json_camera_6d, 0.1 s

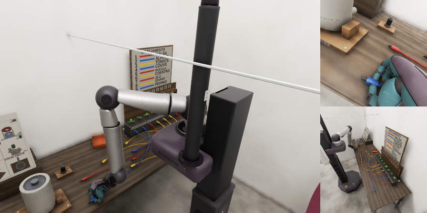R -325 466 951, -23 95 21, -75 -31 59, 2, tips 18 34 106, 18 58 108, 7 43 64, -10 41 57, -21 40 52. Base. Camera 834, 3 -90 -43
{"arm": {"position": [-0.325, 0.466, 0.951], "rotation": [-0.627, 0.018, -0.779, -0.745, -0.306, 0.593], "gripper": 0.002, "thumb": [0.018, 0.034, 0.106], "index": [0.018, 0.058, 0.108], "middle": [0.007, 0.043, 0.064], "ring": [-0.010, 0.041, 0.057], "little": [-0.021, 0.040, 0.052]}, "base": [0.000, 0.000, 0.000]}

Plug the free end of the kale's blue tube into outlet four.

{"arm": {"position": [-0.324, 0.454, 0.947], "rotation": [-0.627, 0.018, -0.779, -0.745, -0.306, 0.593], "gripper": 0.000, "thumb": [0.019, 0.044, 0.101], "index": [0.020, 0.048, 0.102], "middle": [0.007, 0.044, 0.063], "ring": [-0.011, 0.042, 0.056], "little": [-0.021, 0.041, 0.052]}, "base": [0.000, 0.000, 0.000]}
